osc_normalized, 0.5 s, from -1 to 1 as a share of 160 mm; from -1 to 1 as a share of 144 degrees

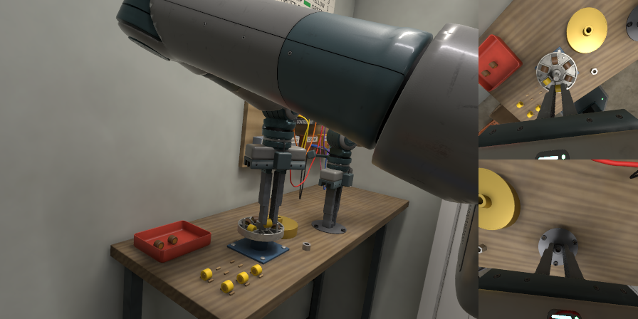R 466 -374 16, 0 0 -100, -3 -100 0, 24. L 493 -64 93, 0 0 -100, -52 -85 0, 14. Base. Camera 125 545 349, 60 -78 -18, -78 -62 9

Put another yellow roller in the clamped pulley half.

[0.000, 0.000, 0.000, 0.000, 0.000, 0.000, 1.00, -0.001, -0.005, -0.096, 0.000, 0.000, 0.000, 0.82, 0.000, 0.000, 0.000]
